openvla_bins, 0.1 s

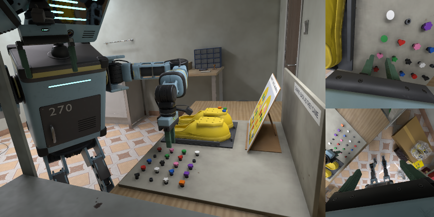R -312 -108 602, 10 96 27, -78 25 -58, 110. L 34 142 879, 10 96 27, -38 28 -88, 32. Base. Camera 440, -10 -96 -28

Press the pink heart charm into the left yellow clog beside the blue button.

128 128 128 128 128 128 255 128 128 128 128 128 128 75 128 128 128
